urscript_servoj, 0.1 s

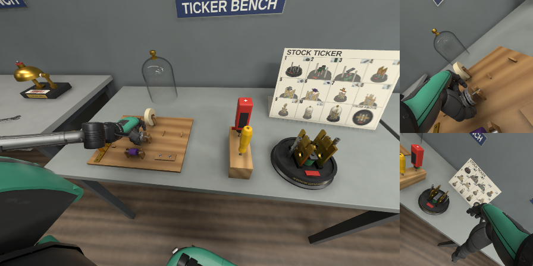R joints 19 73 26 120 88 -93 6, 417 -360 1098, 0 0 -100, 94 35 0, 96, tips 15 -12 123, 21 106 124, 4 106 125, -13 107 122, -28 104 102. L joints 67 107 -91 126 12 -33 88, 423 454 845, 25 7 -96, -93 -26 -26, 35, tips 15 -12 124, 15 -81 126, 6 -44 74, -10 -40 66, -21 -39 59. Torso joints 231. Base. Head 24 38. Camera 139 35 1283, 63 32 -71, 40 -92 -6
servoj([0.3270, 1.2749, 0.4511, 2.0942, 1.5317, -1.6275, 0.1118]) # right
rq_move(0) # right
set_thumb([0.015, -0.012, 0.123]) # right
set_index([0.021, 0.106, 0.124]) # right
set_middle([0.004, 0.106, 0.125]) # right
set_ring([-0.013, 0.107, 0.122]) # right
set_little([-0.028, 0.104, 0.102]) # right
servoj([1.1681, 1.8598, -1.5919, 2.2013, 0.2064, -0.5675, 1.5401]) # left
rq_move(161) # left
set_thumb([0.015, -0.012, 0.124]) # left
set_index([0.015, -0.081, 0.126]) # left
set_middle([0.006, -0.044, 0.074]) # left
set_ring([-0.010, -0.040, 0.066]) # left
set_little([-0.021, -0.039, 0.059]) # left
set_torso([0.231])
set_base([0.000, 0.000, 0.0000])
set_head([0.4133, 0.6680])

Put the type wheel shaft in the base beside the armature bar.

servoj([1.1683, 1.8577, -1.5946, 2.1997, 0.2006, -0.5682, 1.5444]) # left
rq_move(165) # left
set_thumb([0.015, -0.014, 0.124]) # left
set_index([0.015, -0.080, 0.126]) # left
set_ring([-0.010, -0.041, 0.065]) # left
set_base([0.000, 0.000, -0.0002])
